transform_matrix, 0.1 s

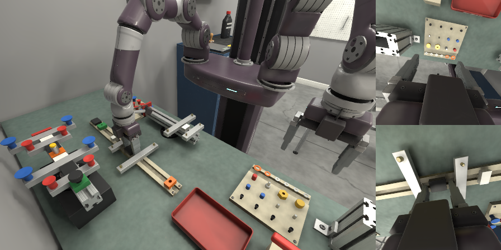R 496 -126 34, 0 0 -100, 1 -100 0, 51. L 320 371 219, 0 1 -100, 0 -100 -1, 94. Base. Camera 710 333 501, -60 -51 -61, -66 75 3
right matrix: 1.000 0.010 -0.002 0.496 0.010 -1.000 -0.003 -0.126 -0.002 0.003 -1.000 0.034; gripper: 0.051
left matrix: 1.000 -0.001 0.002 0.320 -0.001 -1.000 0.007 0.371 0.002 -0.007 -1.000 0.219; gripper: 0.094
base: 0.000 0.000 0.000

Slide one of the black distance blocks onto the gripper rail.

right matrix: 1.000 0.010 0.000 0.496 0.010 -1.000 -0.003 -0.127 0.000 0.003 -1.000 0.030
left matrix: 1.000 -0.001 0.002 0.320 -0.001 -1.000 0.008 0.370 0.002 -0.008 -1.000 0.219
